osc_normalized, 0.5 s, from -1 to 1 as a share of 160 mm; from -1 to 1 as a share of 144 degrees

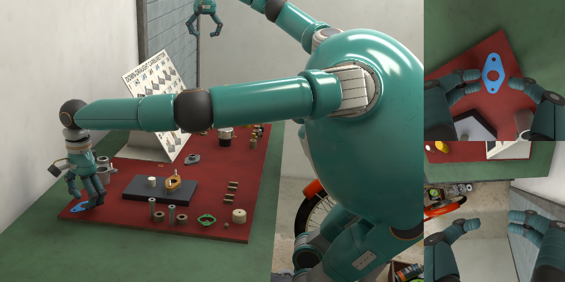R 540 -526 297, 1 0 -100, 100 1 1, 42, tips 0 -30 129, 12 29 130, -12 29 130. L 672 313 19, 0 0 -100, 85 -53 0, 42, tips 0 30 129, 12 -29 130, -12 -29 131. Base. Camera 188 1229 610, 16 -91 -39, -98 -18 2

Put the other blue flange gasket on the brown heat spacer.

[0.000, 0.000, 0.000, 0.000, 0.000, 0.000, 0.33, 0.000, 0.000, 0.000, 0.000, 0.000, 0.000, 0.000, 0.000, 0.000, 0.006, 0.002, -0.032, 0.000, 0.000, 0.004, 0.34, 0.000, 0.000, 0.000, 0.000, 0.000, 0.000, 0.000, 0.000, 0.000, 0.000, 0.000, 0.000]
